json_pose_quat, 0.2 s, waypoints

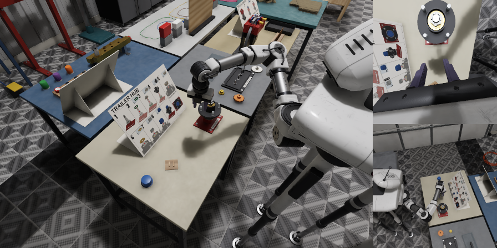R 634 76 218, 5 -12 -99, -92 -39 0, 41. Base. Camera 192 643 944, 44 -47 -77, -73 -68 0
{"arm": {"position": [0.634, 0.076, 0.218], "rotation": [0.036, 0.831, -0.553, 0.054], "gripper": 0.041}, "base": [0.000, 0.000, 0.000]}

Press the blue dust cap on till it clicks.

{"arm": {"position": [0.623, 0.139, 0.208], "rotation": [0.041, 0.896, -0.433, 0.089], "gripper": 0.074}}
